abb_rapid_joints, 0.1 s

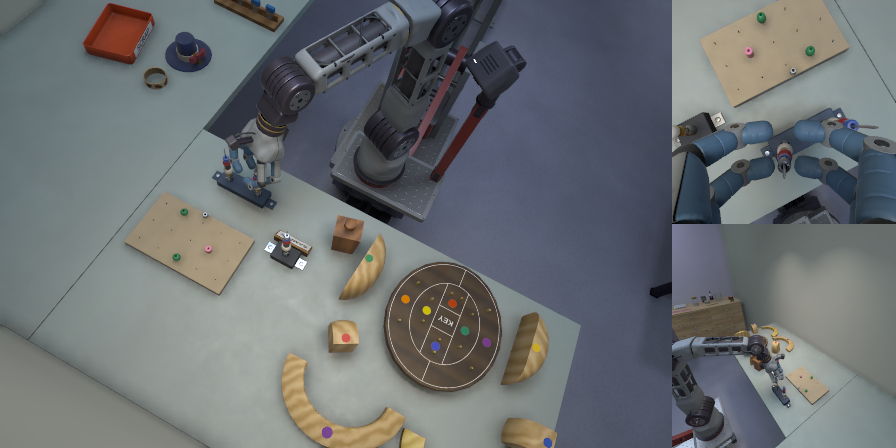R joints 26 -5 101 0 61 90, 723 -213 928, 35 -17 -92, -45 -89 0, 17, tips 18 -16 130, 18 16 130, -18 17 131, -18 -17 130. Torso joints 54. Base. Camera 1119 85 1781, -41 -8 -91, -45 89 12
MoveAbsJ [26.3,-4.8,100.9,-0.1,60.9,90.2], vmax, fine, tool0;
g_MoveTo 16.8;
Set_thumb [18.4,-16.5,130.4];
Set_index [18.4,16.3,130.2];
Set_middle [-18.4,16.9,130.6];
Set_ring [-18.4,-16.8,130.3];
Set_torso [53.7];
Set_base [0.0,0.0,0.0];

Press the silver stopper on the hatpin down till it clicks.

MoveAbsJ [26.3,-4.8,100.6,-0.1,61.1,90.2], vmax, fine, tool0;
g_MoveTo 16.5;
Set_thumb [18.4,-15.9,130.3];
Set_index [18.4,16.4,130.2];
Set_middle [-18.4,16.5,130.8];
Set_ring [-18.4,-16.4,130.6];
